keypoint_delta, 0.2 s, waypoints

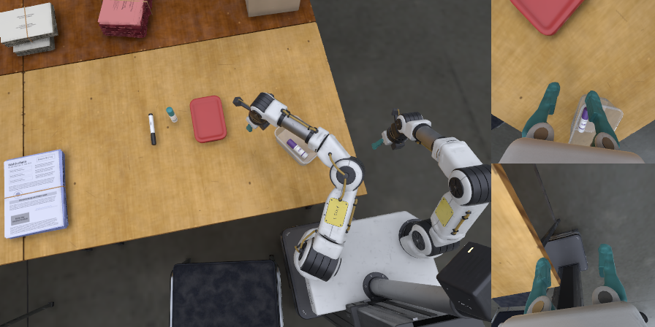R 501 1179 419, 0 100 0, 98 0 19, 72. L 18 1114 476, -12 98 13, 74 0 68, 40. Camera 1264, -1 96 28, 100 2 0

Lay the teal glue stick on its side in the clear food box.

R500500500500500500500500500 L464505489481488547452487520
